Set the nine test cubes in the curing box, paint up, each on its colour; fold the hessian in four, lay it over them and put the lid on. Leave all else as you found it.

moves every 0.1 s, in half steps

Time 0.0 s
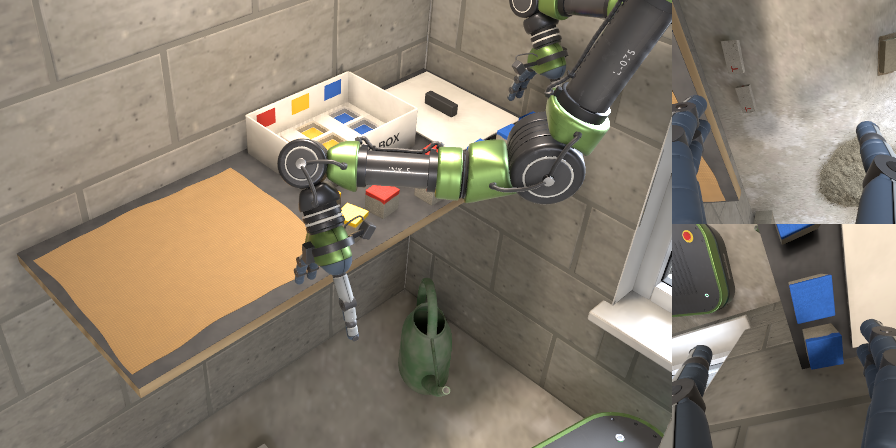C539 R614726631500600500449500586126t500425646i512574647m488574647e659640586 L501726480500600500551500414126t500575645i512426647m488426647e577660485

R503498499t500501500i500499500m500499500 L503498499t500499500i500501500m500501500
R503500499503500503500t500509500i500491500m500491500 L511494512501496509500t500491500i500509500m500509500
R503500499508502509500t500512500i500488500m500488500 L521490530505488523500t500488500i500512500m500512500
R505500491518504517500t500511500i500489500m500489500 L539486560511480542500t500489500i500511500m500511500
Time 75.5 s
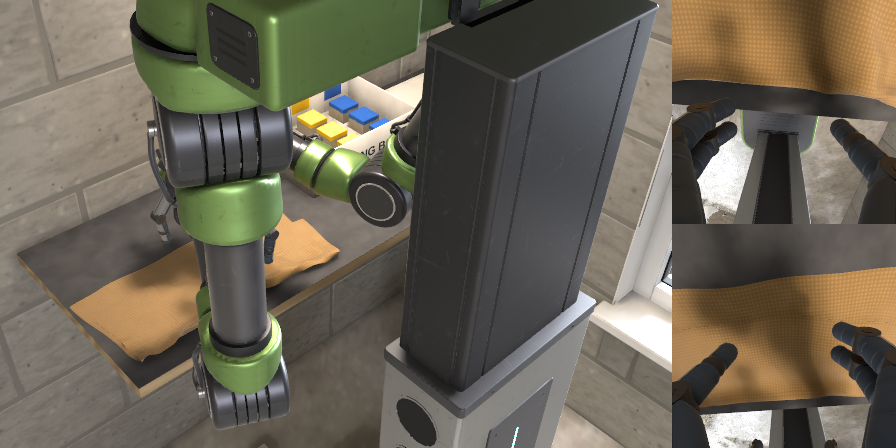C539 R437733537501600500574500567083t500449646i512550647m488550647e525689507 L465733506500600500574500567084t500551646i512450647m488450647e476696413

hold
hold
hold
R517504506 L480500491
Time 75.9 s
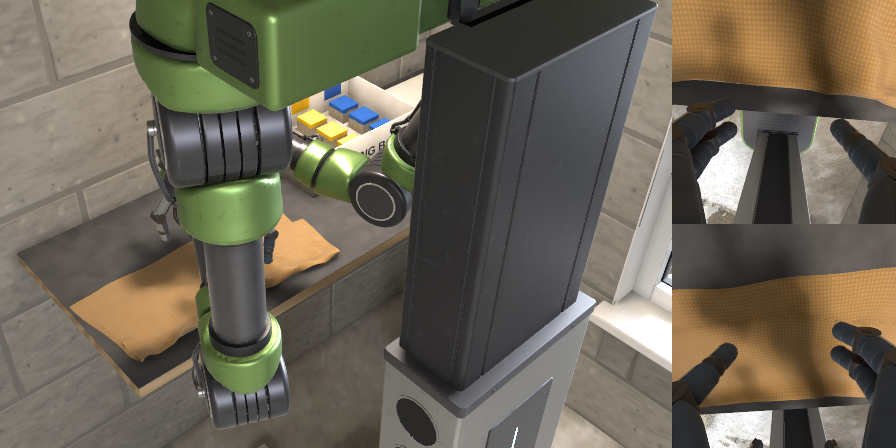C539 R437733537500600500574500567083t500449646i512550647m488550647e525689507 L465733506500600500574500567084t500551646i512450647m488450647e476696413

R536508512 L457504483500502500500
R560516522 L425508472
R576520530 L405510468
R589524536503500499500 L389514471
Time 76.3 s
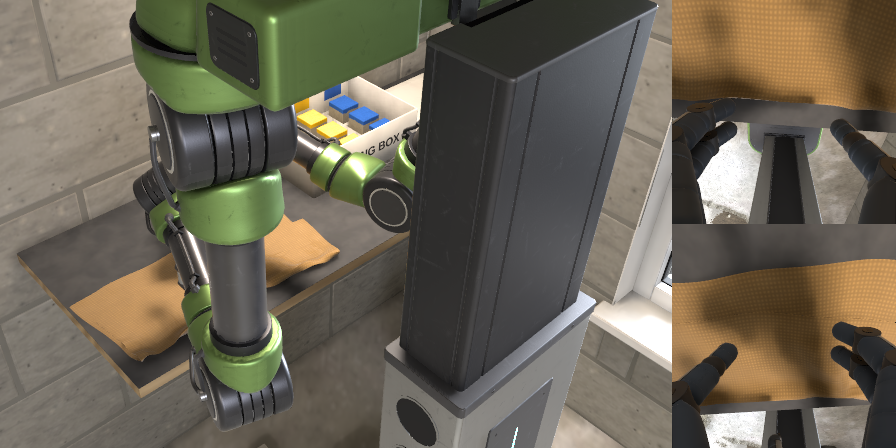C539 R447736541500600499574500567083t500449646i512550647m488550647e531691506 L452735502500600500575499567084t500551646i512450647m488450647e476696414

R595526538 L384518482
R597526539 L382524504
R595526538 L387528523
R585530535 L394532538499500504500
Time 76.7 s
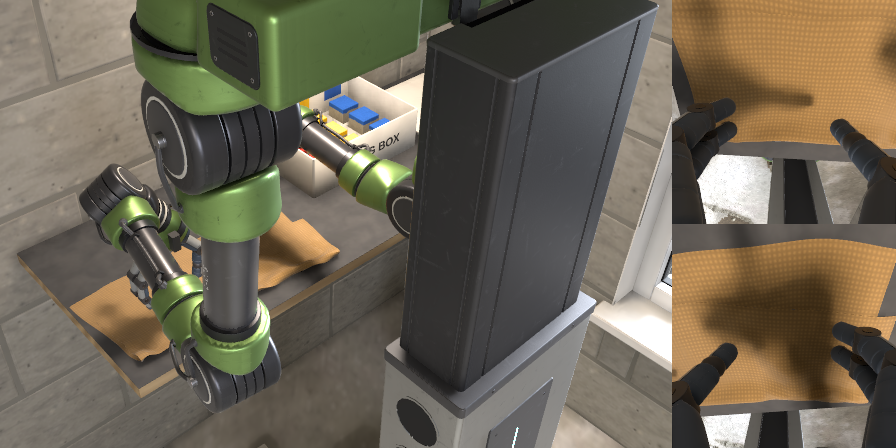C539 R463741548500600500574499567083t500449646i512550647m488550647e540694503 L432739503501600500575499567084t500551646i512450647m488450647e471696421

R571534528 L407536543
R549542519 L431544536
R528546510 L456550525
R514546503 L479552512
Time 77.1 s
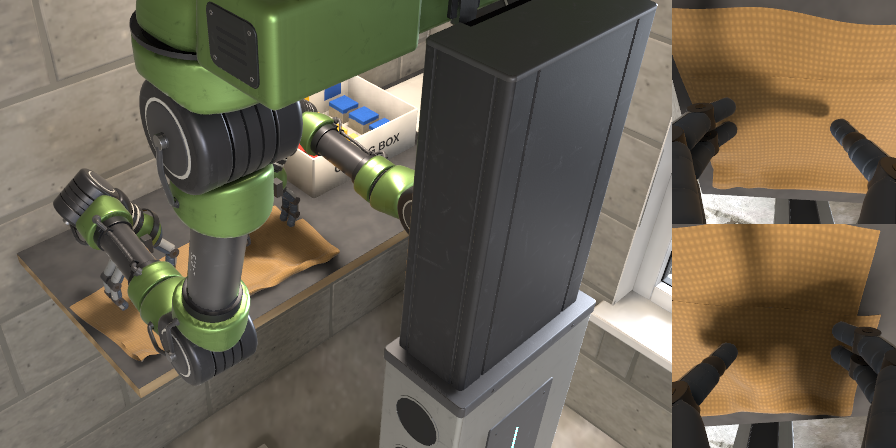C539 R471748551501600500574499567083t500449646i512550647m488550647e545695501 L420747509500600499575501567084t500551646i512450647m488450647e462694430

R506538500 L492546504
R503524499 L501532498
R500512500 L500516500
R490502505 L492504504
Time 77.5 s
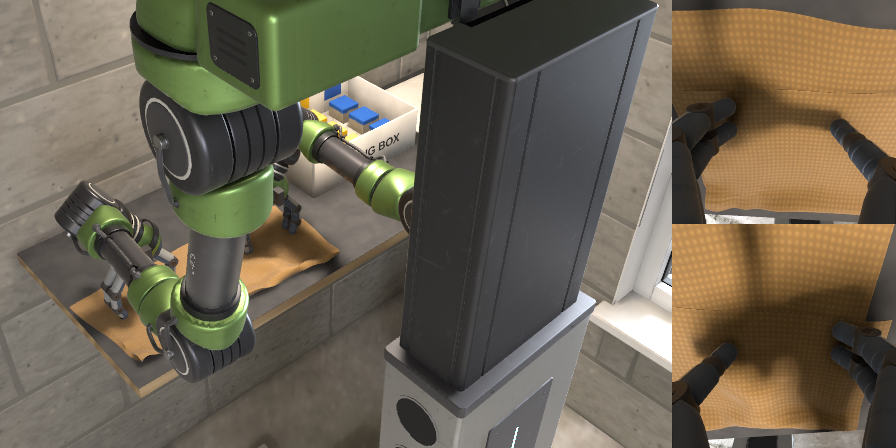C539 R472752551501600501574499567084t500449646i512550646m488550647e545695501 L419752509499600500575501567084t500551646i512450647m488450647e462694431

R479502512 L482502509
R466502518 L473500512
R463502521 L470500515
R463502521 L470500513
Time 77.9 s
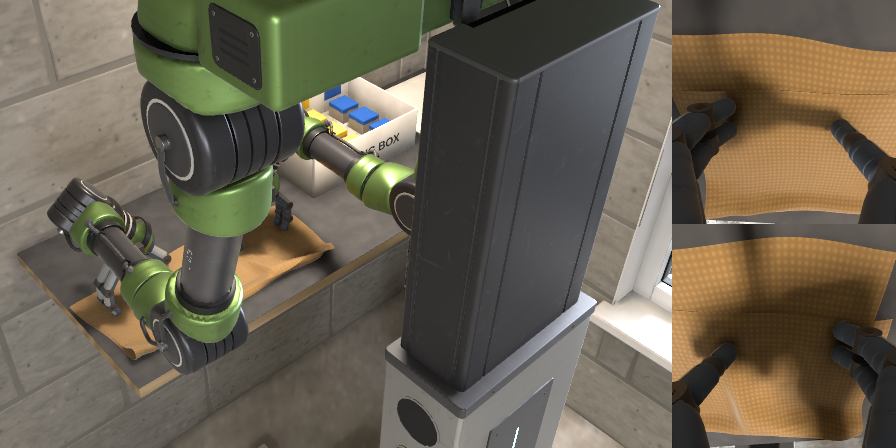C539 R467752554501600500574499567084t500449645i512551646m488550647e541694505 L415752512499600500575501567084t500551646i512450646m488450647e459693434

R468502519 L475500513
R479502512 L483500507
Ri500499500
hold
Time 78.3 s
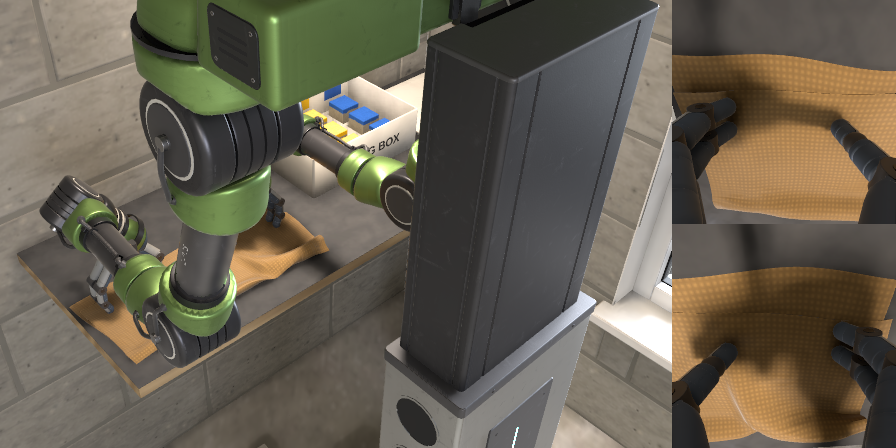C539 R463752557501600500574499567084t500449645i512550646m488550647e538692508 L412752513499600500575501567084t500551646i512450646m488450647e457692436

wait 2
Ri500499501
hold
Rm500499500
hold
R499496497 L500492500
R498480499i500498500 L500472500498498499500
R495464496500502500500 L506454496
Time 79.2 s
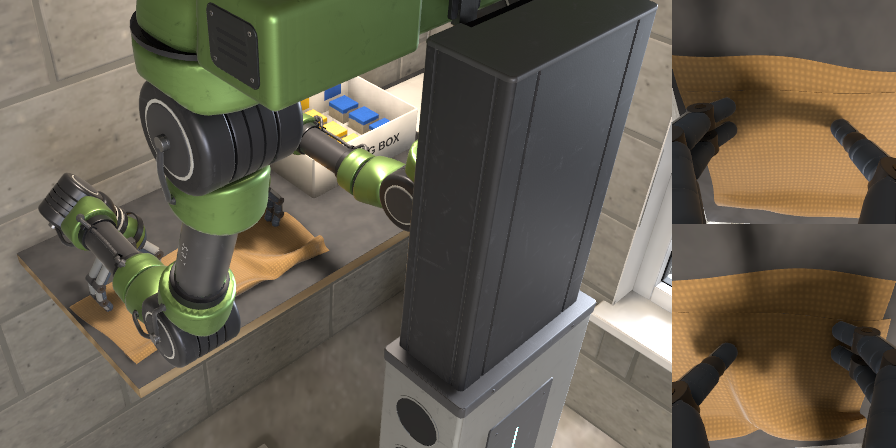C539 R463751557501600501574499567083t500449645i512549647m488550646e538692508 L412750513499600499574501567084t500551646i512450647m488450647e456692436

R490450492i500499500 L522446484
R480450485i500501500 L546452469
R467460478502500501500 L573462453
R451470471 L595470444
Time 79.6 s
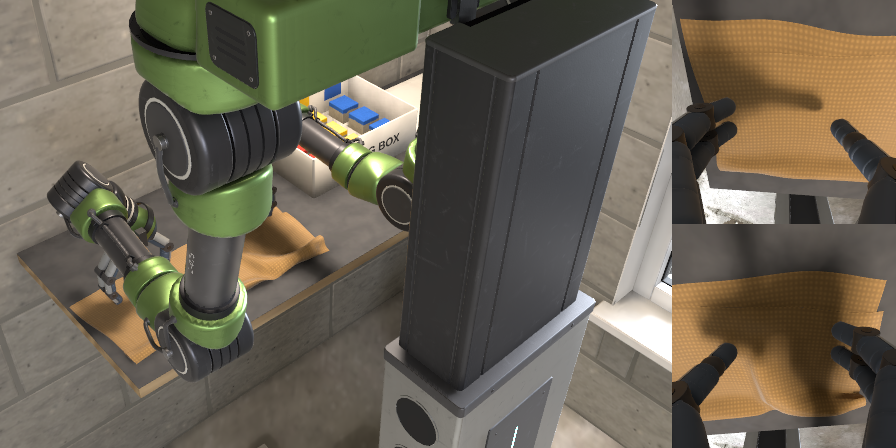C539 R459743554501600501575499567084t500449646i512550647m488550646e536692508 L420742508499600499574501567084t500551646i512450647m488450647e461694431

R435478461 L610476442
R424480455 L618478456501500498500
R419484452 L623484480
R419482452497500501500 L623488510
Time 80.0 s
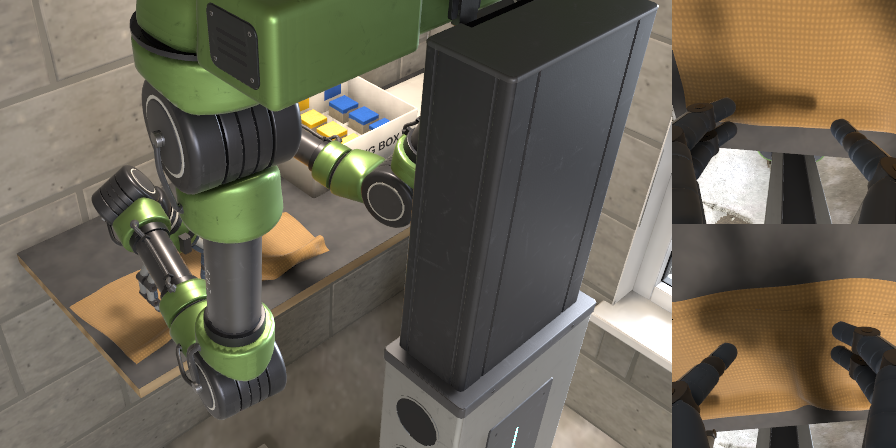C539 R446740547501600502574498567084t500449646i512550647m488550647e530690508 L440739501499600499574501567084t500551646i512450647m488450647e473696419

R424484455 L621492535
R433484460 L609496545
R449488470 L587496542
R467492478 L559498531
